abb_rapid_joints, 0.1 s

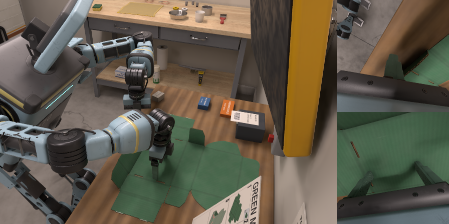R joints 130 10 -104 73 102 -80 60, 580 -34 15, 0 0 -100, -1 100 0, 100. L joints 128 47 -94 127 92 -82 12, 416 159 37, 6 -9 -99, 93 37 2, 0. Torso joints 344. Base. Camera 802 -722 803, -22 77 -60, 95 30 3
T_ROB_R: MoveAbsJ [129.8,10.5,-104.2,72.8,101.7,-80.4,60.0], vmax, fine, tool0;
T_ROB_R: g_MoveTo 99.7;
T_ROB_L: MoveAbsJ [128.2,46.8,-94.2,127.1,91.9,-82.3,11.9], vmax, fine, tool0;
T_ROB_L: g_MoveTo 0.0;
Set_torso [344.3];
Set_base [0.0,0.0,0.0];

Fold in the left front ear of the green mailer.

T_ROB_R: MoveAbsJ [128.7,10.2,-104.9,72.4,101.5,-80.0,59.5], vmax, fine, tool0;
T_ROB_R: g_MoveTo 100.0;
T_ROB_L: MoveAbsJ [129.2,46.2,-96.9,118.6,93.6,-86.3,12.7], vmax, fine, tool0;
T_ROB_L: g_MoveTo 0.3;
Set_torso [342.7];
Set_base [0.0,-0.1,0.0];
